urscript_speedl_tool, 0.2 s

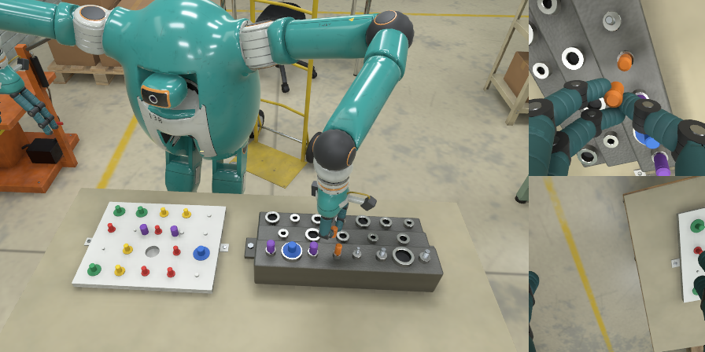R -579 554 774, 0 100 0, 97 0 -23, 126, tips 0 -75 146, 12 74 147, -12 74 147. L 144 669 540, 10 99 6, -45 10 -89, 0, tips 0 9 144, 12 -13 147, -12 0 143. Base. Camera 830, 0 69 73, 100 0 0

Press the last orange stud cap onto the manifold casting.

speedl(in_tool([0.000, 0.000, 0.000, 0.00, 0.00, 0.00]), a=5) # right
rq_move(0) # right
set_thumb([0.000, 0.000, 0.000]) # right
set_index([0.000, 0.000, 0.000]) # right
set_middle([0.000, 0.000, 0.000]) # right
speedl(in_tool([0.174, -0.045, 0.010, 0.01, 0.02, 0.10]), a=5) # left
rq_move(255) # left
set_thumb([0.000, 0.005, 0.004]) # left
set_index([0.000, 0.005, -0.003]) # left
set_middle([0.000, 0.000, 0.000]) # left
set_base([0.000, 0.000, 0.00])
